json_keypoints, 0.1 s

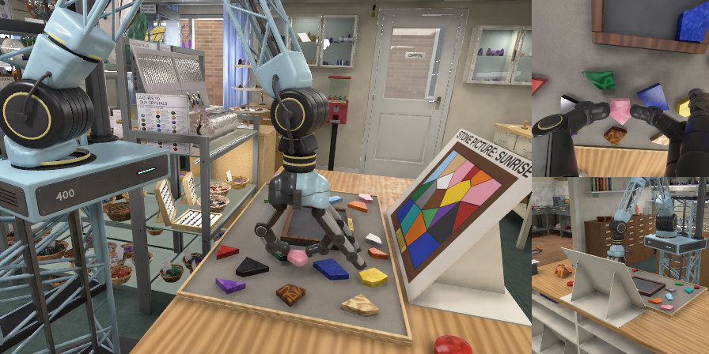R 594 137 44, 5 2 -100, 94 34 5, 29, tips 0 -28 158, 30 114 165, 0 25 160, -30 116 165. Camera 797 -408 383, -44 85 -30, 88 47 4
{"arm": {"points": [587.9, 134.6, 164.3, 570.6, 128.2, 43.2, 616.8, 144.9, 45.7], "thumb": [0.0, -27.8, 157.6], "index": [30.3, 114.1, 165.5], "middle": [0.0, 24.8, 160.1], "ring": [-30.3, 115.9, 164.6]}}

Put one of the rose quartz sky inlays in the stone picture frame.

{"arm": {"points": [575.8, 162.9, 174.1, 566.7, 156.6, 53.4, 595.2, 175.7, 55.1], "thumb": [0.0, -25.8, 156.9], "index": [30.3, 112.8, 165.7], "middle": [0.0, 21.9, 159.1], "ring": [-30.3, 117.9, 163.5]}}
